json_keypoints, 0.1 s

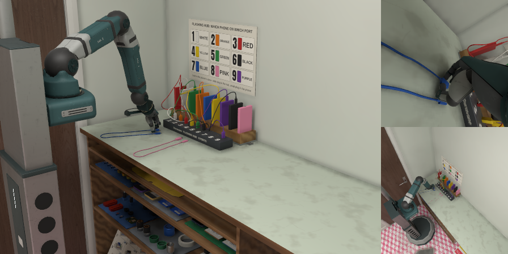R 587 235 -1, 20 -17 -97, 74 67 3, 5, tips 18 32 105, 18 60 107, 6 43 70. Base. Camera -549 -1573 732, 56 76 -32, 80 -60 -1
{"arm": {"points": [563.2, 254.9, 115.4, 577.5, 226.2, -0.9, 595.8, 242.8, -0.2], "thumb": [18.1, 32.2, 105.2], "index": [18.3, 60.5, 107.3], "middle": [6.3, 43.4, 70.2]}, "base": [0.0, 0.0, 0.000]}

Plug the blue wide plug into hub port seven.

{"arm": {"points": [563.2, 255.1, 118.3, 578.8, 227.6, 2.1, 594.5, 241.8, 2.7], "thumb": [17.5, 34.2, 104.5], "index": [19.3, 56.5, 106.3], "middle": [6.3, 43.4, 67.2]}}
